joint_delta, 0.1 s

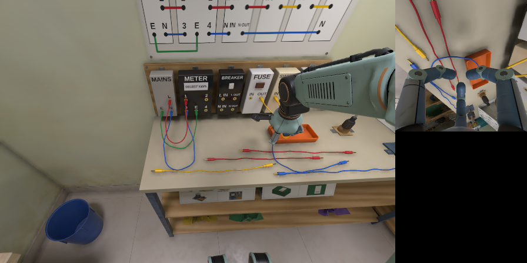R joints 9 1 109 -16 42 48, 465 -121 102, 26 -25 -93, 65 -67 36, 22, tips 0 -19 133, 16 9 132, -16 9 133. Torso joints 106. Base. Camera 75 206 535, 70 -4 -72, -6 -100 0

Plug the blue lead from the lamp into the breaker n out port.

R564510506515486498501t500500500i500500500m500500499 B500500500
